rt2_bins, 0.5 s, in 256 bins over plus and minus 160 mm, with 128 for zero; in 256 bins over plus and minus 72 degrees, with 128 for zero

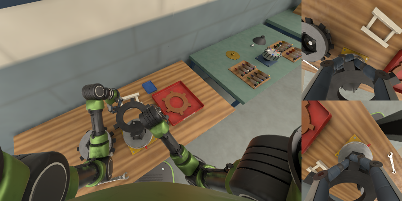R 362 -10 1040, -3 5 -100, -98 18 4, 8, tips 0 -13 143, 12 3 145, -12 22 146. L 469 199 1039, -6 1 -100, 73 -68 -5, 8, tips 0 12 144, 12 -4 145, -12 -23 146. Base. Camera 102 -1 1718, 52 -2 -85, -3 -100 0

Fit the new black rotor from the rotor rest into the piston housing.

0 105 123 97 128 128 125 255 128 128 128 128 128 128 128 128 128 110 121 97 128 128 125 255 128 128 128 128 128 128 128 129 127 128 128 128
